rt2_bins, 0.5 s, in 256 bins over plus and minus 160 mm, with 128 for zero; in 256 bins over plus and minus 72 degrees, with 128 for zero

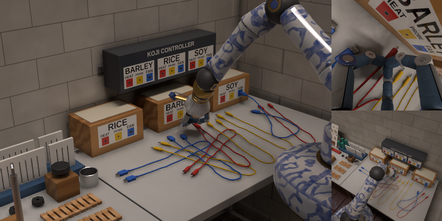R 667 0 837, 53 -21 -82, 7 -96 29, 2, tips 0 -11 132, 5 3 129, -8 7 131. Base. Camera -500 1107 1548, 70 -60 -38, -65 -76 -1

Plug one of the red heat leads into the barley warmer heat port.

0 128 131 141 128 128 130 255 128 127 129 129 128 129 127 128 129 128 128 128
